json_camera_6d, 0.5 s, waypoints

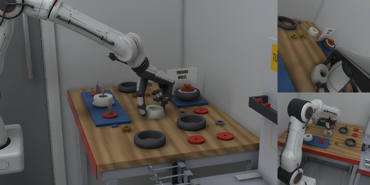R 56 60 1686, 1 95 30, 76 -20 61, 47, tips 21 19 175, 21 112 175, 9 62 105, -14 57 94, -30 55 84. Base. Camera 590, -2 -95 -30
{"arm": {"position": [0.056, 0.060, 1.686], "rotation": [-0.646, -0.219, 0.732, 0.764, -0.203, 0.613], "gripper": 0.047, "thumb": [0.021, 0.019, 0.175], "index": [0.021, 0.112, 0.175], "middle": [0.009, 0.062, 0.105], "ring": [-0.014, 0.057, 0.094], "little": [-0.030, 0.055, 0.084]}, "base": [0.000, 0.000, 0.000]}

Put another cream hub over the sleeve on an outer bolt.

{"arm": {"position": [0.045, 0.033, 1.675], "rotation": [-0.646, -0.219, 0.732, 0.764, -0.203, 0.613], "gripper": 0.031, "thumb": [0.022, 0.034, 0.175], "index": [0.023, 0.096, 0.171], "middle": [0.009, 0.062, 0.097], "ring": [-0.014, 0.057, 0.086], "little": [-0.029, 0.057, 0.077]}, "base": [0.000, 0.000, 0.000]}
